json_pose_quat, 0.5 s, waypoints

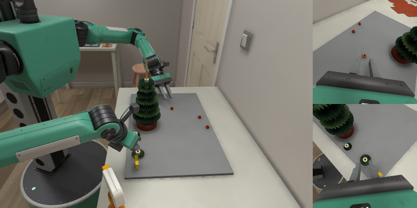R 600 -209 84, 14 51 -85, 97 -26 0, 26. L 618 189 65, 59 -49 -64, -64 -77 0, 26. Base. Camera 829 -668 591, -25 80 -55, 95 32 2
{"right": {"position": [0.600, -0.209, 0.084], "rotation": [0.168, -0.762, -0.586, -0.219], "gripper": 0.026}, "left": {"position": [0.618, 0.189, 0.065], "rotation": [0.145, 0.852, -0.309, 0.396], "gripper": 0.026}, "base": [0.000, 0.000, 0.000]}

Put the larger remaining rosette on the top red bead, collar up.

{"left": {"position": [0.639, 0.171, 0.041]}}
